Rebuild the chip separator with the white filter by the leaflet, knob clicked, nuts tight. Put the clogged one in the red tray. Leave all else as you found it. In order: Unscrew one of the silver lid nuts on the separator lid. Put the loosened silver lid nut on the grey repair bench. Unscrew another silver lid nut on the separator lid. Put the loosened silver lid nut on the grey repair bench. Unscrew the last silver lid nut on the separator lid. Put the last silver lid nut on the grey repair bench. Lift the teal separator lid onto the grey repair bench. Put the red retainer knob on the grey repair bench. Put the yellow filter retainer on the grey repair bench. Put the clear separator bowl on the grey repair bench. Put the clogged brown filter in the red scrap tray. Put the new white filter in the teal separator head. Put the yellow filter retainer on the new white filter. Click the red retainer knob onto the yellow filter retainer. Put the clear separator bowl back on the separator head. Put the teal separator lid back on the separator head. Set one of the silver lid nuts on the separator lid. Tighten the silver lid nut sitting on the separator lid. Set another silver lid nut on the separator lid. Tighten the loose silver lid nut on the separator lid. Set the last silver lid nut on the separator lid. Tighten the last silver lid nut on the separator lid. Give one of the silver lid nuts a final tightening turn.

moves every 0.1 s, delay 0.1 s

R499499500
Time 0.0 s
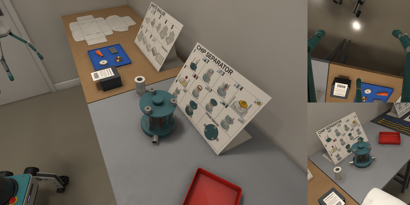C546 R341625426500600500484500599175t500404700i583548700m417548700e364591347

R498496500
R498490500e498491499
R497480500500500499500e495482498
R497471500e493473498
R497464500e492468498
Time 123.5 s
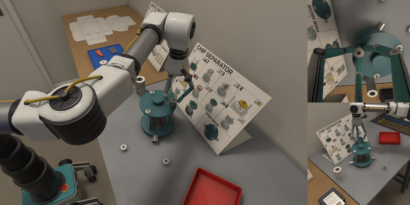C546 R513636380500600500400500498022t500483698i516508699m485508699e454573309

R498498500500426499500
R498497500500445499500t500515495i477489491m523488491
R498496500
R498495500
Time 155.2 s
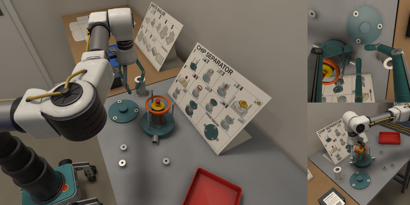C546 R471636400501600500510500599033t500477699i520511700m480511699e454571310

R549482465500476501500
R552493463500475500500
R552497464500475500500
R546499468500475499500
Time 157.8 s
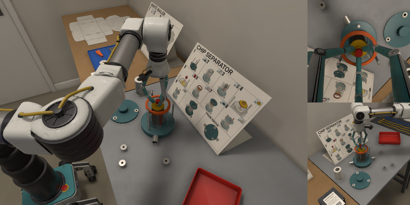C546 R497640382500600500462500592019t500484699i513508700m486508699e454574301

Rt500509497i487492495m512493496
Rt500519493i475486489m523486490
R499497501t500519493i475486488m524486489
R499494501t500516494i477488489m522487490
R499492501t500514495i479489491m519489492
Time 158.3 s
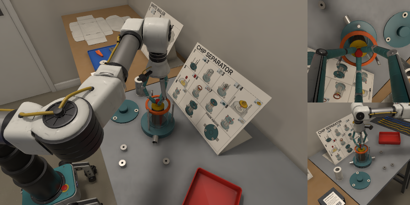C546 R497640382500600500462500592012t500488698i511506699m488507698e454574301

R499490501m520489491
R498489501m519489492
R499491501t500513496i480490492
R499488501t500512496i481490492m518490493
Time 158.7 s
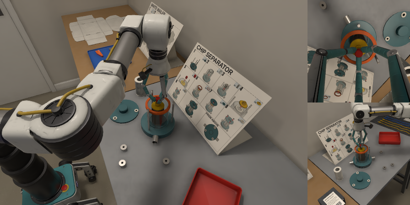C546 R497637382500600500462500593012t500488698i511506699m488507698e454573302

R498482500i482490492m517491493
R498481500t500511496
R498486500i482491493
hold
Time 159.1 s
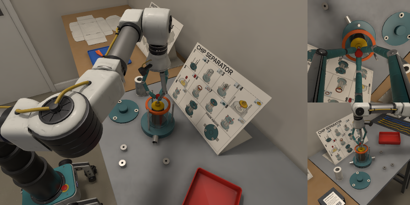C546 R497632382500600500462500593012t500488698i511506699m488507699e454571302

hold
hold
hold
R508499487
R518499472
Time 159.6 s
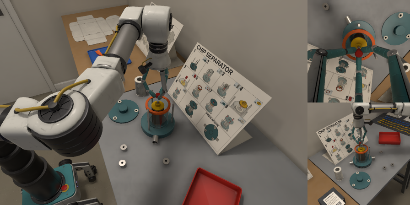C546 R498632382500600500462500592012t500488698i511506699m488507699e454571302

R528499456
R534500447i481490492m518491492e496502473
R537503443e495501473
R537509443
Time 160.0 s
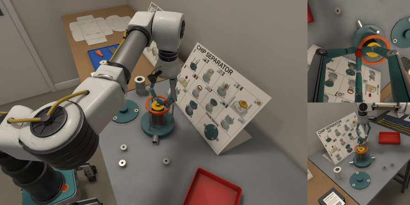C546 R508632367500600500462500593012t500488698i511506699m488507698e453572294

R534523448
R529538455t500512496i480490491m519490492
R523552465
R518560471
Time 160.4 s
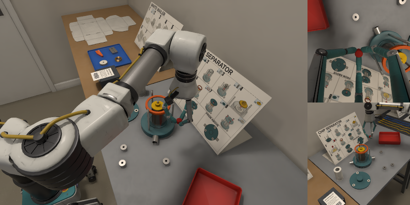C546 R518642352500600500462500593012t500488698i511506699m489507698e452576288

R514565477e499527495
R511565481
R508560485
R506552489
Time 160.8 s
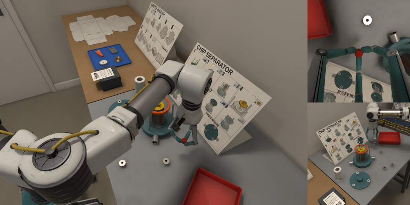C546 R523663345499600500462500592012t500488698i511506699m489507698e451585287

R503540494
R501530497
R499521500
R498515500
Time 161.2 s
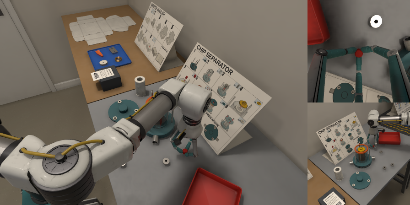C546 R524674343500600500462500592012t500488698i511506699m489507698e451590287

hold
hold
hold
hold
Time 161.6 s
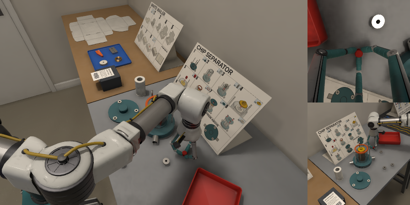C546 R524677343500600500462500592013t500488698i511506699m488507698e451591287

Rt500509497i484493494m515493494
Rt500503499i495498498m505498498
Rt500499500i501500500m499500500
Ri501500500m499500500
Rt500498500i501500500m499500500
Rt500498500i502501500m499501500
Rt500494500i506504500m495503500
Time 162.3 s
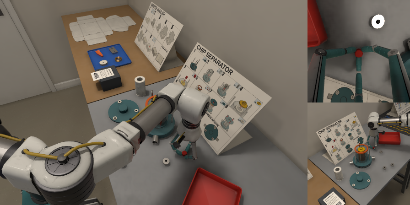C546 R524677343500600500462500592017t500485698i513507699m486508699e451591287

Rt500493501i507504500m494503500
hold
Rt500497501m498501501
hold
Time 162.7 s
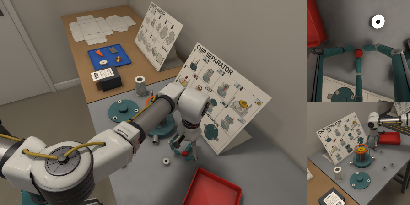C546 R524677343500600500462500593032t500478699i520511699m480511699e451591287

hold
R498497501
R498489501
R498477501
R497459503m499500500e501482498
R494443507e501475498
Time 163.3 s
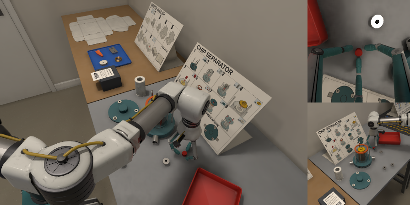C546 R524673343500600500462500593032t500477699i520511699m480511700e451589287

R491432511e502471500
R488428515e502471503
R486426518e502471506
R485427521e502470510
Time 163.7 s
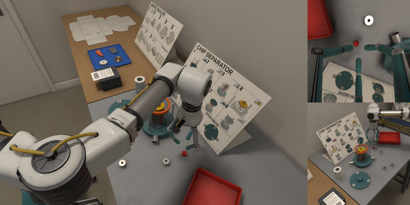C546 R521653347501600500462500593033t500477699i520511699m479511700e451579286

R479434529i500501500
R473445537
R465463548
R461479556
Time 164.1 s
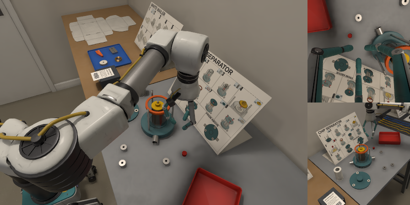C546 R515634356501600500462500593033t500477699i520512699m479511700e452572290

R458490560e505496527
R458497560e504498527
R463502551e504498526
R470506540
